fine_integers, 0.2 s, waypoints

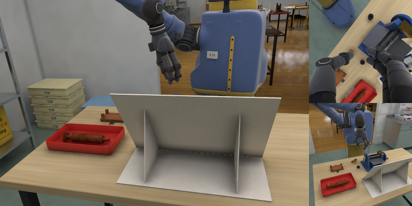R 682 -89 200, -15 15 -98, 67 75 1, 36, tips 0 -30 176, 15 29 178, -15 29 178. Camera 1589 311 492, -82 -43 -38, -44 89 -7
68238,-8889,19997,-10474,-27532,-1279,3630,0,-2997,17619,1517,2907,17832,-1517,2858,17796

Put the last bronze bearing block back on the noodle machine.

67489,-13676,19379,-13559,-25554,-1966,3641,0,-2944,17606,1517,2914,17826,-1517,2864,17790
